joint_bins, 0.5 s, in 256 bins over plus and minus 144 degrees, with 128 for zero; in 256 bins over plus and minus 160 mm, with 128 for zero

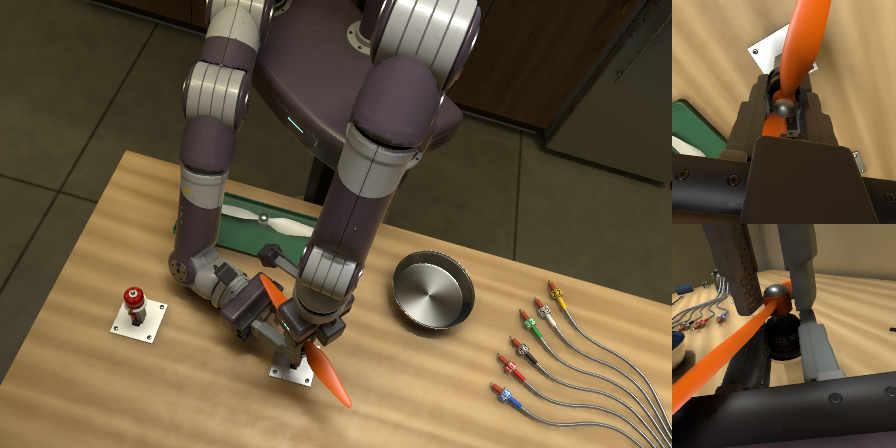R joints -46 98 -12 67 -59 -83 -157, 330 364 935, -26 96 12, 96 27 0, 28. L joints 33 19 21 117 0 22 58, 329 365 969, 1 1 -100, 100 2 1, 32. Torso joints 757. Base. Camera 601 551 1795, -44 -32 -84, -79 59 18

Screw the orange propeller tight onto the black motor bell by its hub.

128 128 128 128 128 128 128 48 128 128 128 128 128 128 126 0 128 128 128 128
